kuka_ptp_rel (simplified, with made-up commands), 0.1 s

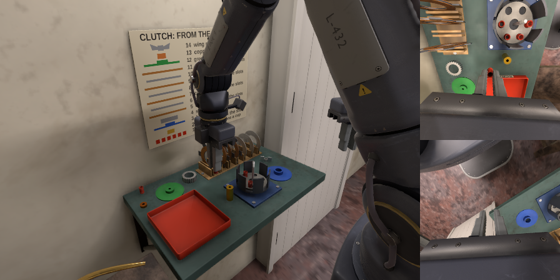R joints -43 21 -6 124 -19 49 72, 300 -54 133, 0 0 -100, 37 93 0, 15. L joints -13 30 -19 102 -15 48 99, 460 244 93, 0 0 -100, -100 -6 0, 11. Torso joints 470. Base. Camera 19 495 408, 79 -43 -43, -49 -87 -4

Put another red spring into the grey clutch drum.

L: PTP_REL {A1 -2.67, A2 -1.15, A3 1.08, A4 1.30, A5 -0.77, A6 0.99, A7 -0.01}
L: GRIP(0.4)
